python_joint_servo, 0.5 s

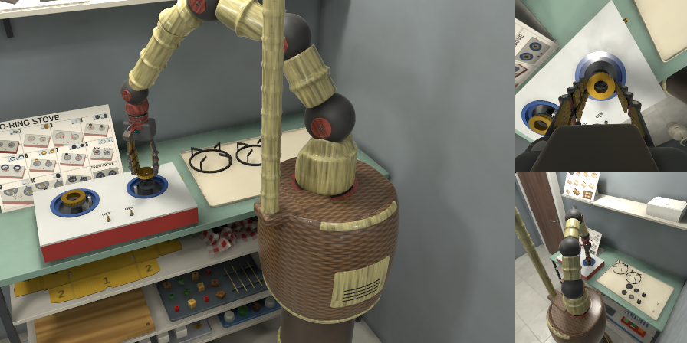R joints -39 33 29 81 0 37 75, 514 398 155, 0 0 -100, -58 -82 0, 58. Torso joints 408. Base. Camera -943 639 1079, 76 -34 -55, -40 -92 1
arm.servo_j([-0.687, 0.578, 0.514, 1.409, 0.003, 0.639, 1.301])
arm.gripper.move(0.058)
torso.move(0.408)
base.move(0.000, 0.000, 0.000)

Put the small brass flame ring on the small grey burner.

arm.servo_j([-0.687, 0.606, 0.519, 1.392, 0.002, 0.622, 1.302])
arm.gripper.move(0.046)
